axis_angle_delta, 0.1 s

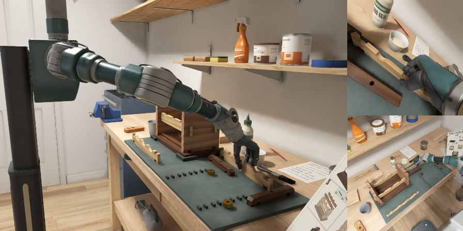R 659 -343 39, 0 0 -100, 100 2 0, 8, tips 15 32 124, 21 56 125, 4 55 125, -13 52 122, -28 52 109. Base. Camera -15 -1171 448, 41 89 -21, 91 -42 1

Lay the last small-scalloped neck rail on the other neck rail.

position: 0.0 0.0 0.1; gripper: 0.0; thumb: 0.1 1.3 -0.4; index: 0.0 -0.6 -0.2; middle: 0.0 -0.2 -0.1; ring: 0.1 -0.2 -0.1; little: 0.0 0.0 0.0
base: 0.0 0.0 0.0
